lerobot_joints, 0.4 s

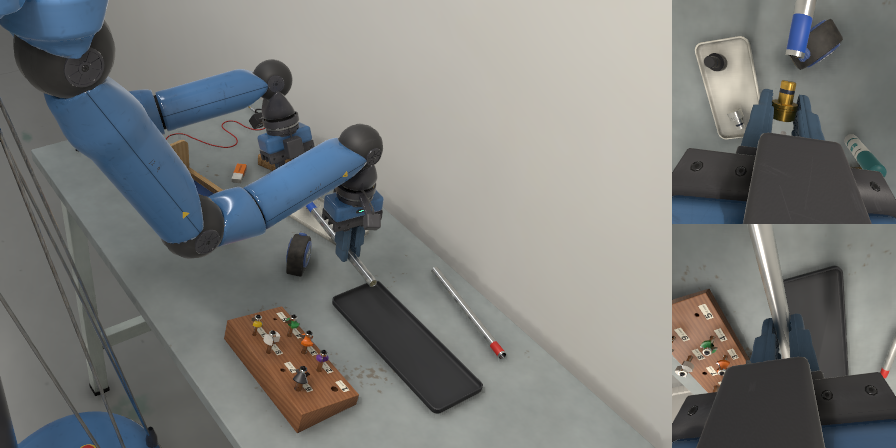R joints -8 19 83 1 -103 -82, 545 -149 932, -2 1 -100, 100 0 -2, 15. L joints -11 16 86 17 -92 -77, 546 60 930, 10 -32 -94, -100 -1 -10, 24. Torso joints 789. Base. Camera -126 -1178 1945, 42 67 -61, 87 -49 6
{"right_j1.pos": -7.9, "right_j2.pos": 19.4, "right_j3.pos": 83.1, "right_j4.pos": 0.5, "right_j5.pos": -103.4, "right_j6.pos": -81.7, "right_grip.pos": 16, "left_j1.pos": -10.7, "left_j2.pos": 15.7, "left_j3.pos": 85.9, "left_j4.pos": 17.4, "left_j5.pos": -92.1, "left_j6.pos": -77.5, "left_grip.pos": 25, "t1.pos": 789.0, "forward.pos": 0.0, "left.pos": 0.0, "turn_left.pos": 0.0}

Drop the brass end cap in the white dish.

{"right_j1.pos": -5.1, "right_j2.pos": 20.2, "right_j3.pos": 81.9, "right_j4.pos": 0.5, "right_j5.pos": -103.1, "right_j6.pos": -85.5, "right_grip.pos": 1, "left_j1.pos": -12.6, "left_j2.pos": 23.5, "left_j3.pos": 72.9, "left_j4.pos": 5.5, "left_j5.pos": -85.8, "left_j6.pos": -62.9, "left_grip.pos": 0, "t1.pos": 789.0, "forward.pos": 0.1, "left.pos": 0.2, "turn_left.pos": 0.0}
